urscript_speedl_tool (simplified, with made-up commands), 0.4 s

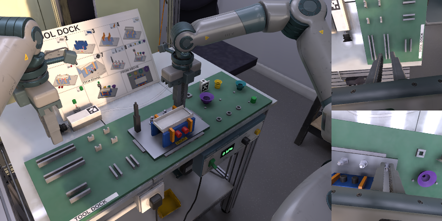R 57 583 709, 0 100 0, 79 0 61, 13. L -270 470 452, 0 100 0, 66 0 -75, 22. Base. Camera 1485, 1 65 76, 100 -2 0

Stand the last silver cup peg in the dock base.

right: speedl(in_tool([0.002, 0.000, -0.002, 0.00, 0.01, 0.00]), a=5)
right: rq_move(202)
left: speedl(in_tool([0.000, 0.000, 0.000, 0.00, 0.00, 0.00]), a=5)
left: rq_move(212)
set_base([0.000, 0.000, 0.000])
